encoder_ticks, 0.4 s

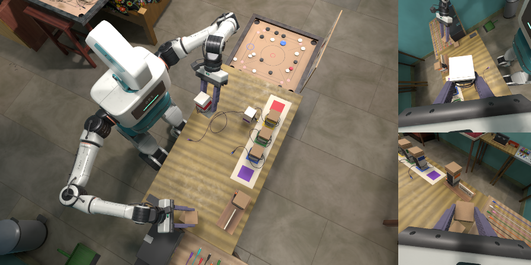R joints 99 64 -93 94 -80 52 -14, 612 -273 170, 53 40 -74, 66 -75 7, 56. L joints 120 52 -70 106 -58 90 -27, 396 123 389, 25 -50 -83, -96 0 -29, 52. Torso joints 332. Base. Camera 719 -214 1416, -26 20 -95, 77 64 -7
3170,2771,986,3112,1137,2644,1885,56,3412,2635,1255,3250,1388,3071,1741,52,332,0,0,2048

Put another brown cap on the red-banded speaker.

3266,2797,1027,3172,1223,2753,1816,54,3414,2634,1256,3247,1390,3073,1741,43,331,0,0,2048
